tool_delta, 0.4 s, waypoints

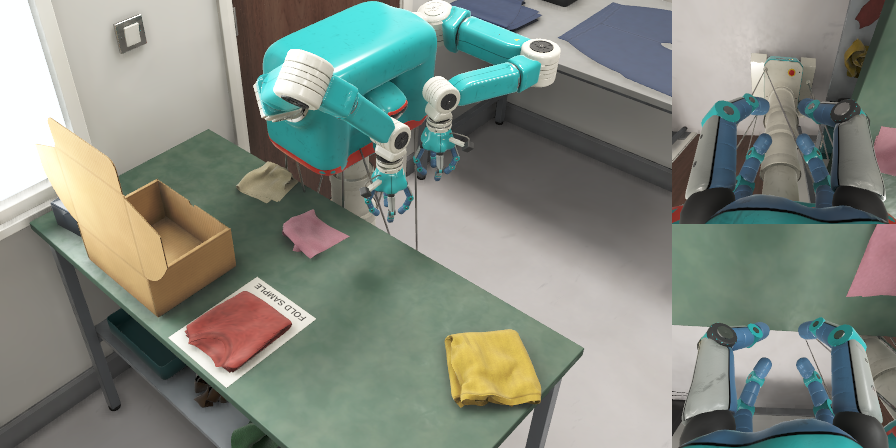R 92 1128 1384, 0 100 0, -8 0 100, 42, tips 0 -28 123, 28 0 123, 0 28 123, -28 0 123. L 218 1128 1539, -1 100 -1, 6 -1 -100, 42, tips 0 28 123, 28 0 123, 0 -28 123, -28 0 123. Base. Camera 1257, -2 64 76, 100 3 0

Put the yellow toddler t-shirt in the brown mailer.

R501501500500500500501t500500500i500500499m500501500r500500500 L499500500500500500501t500501500i501500500m500500500r500500500 B523503540
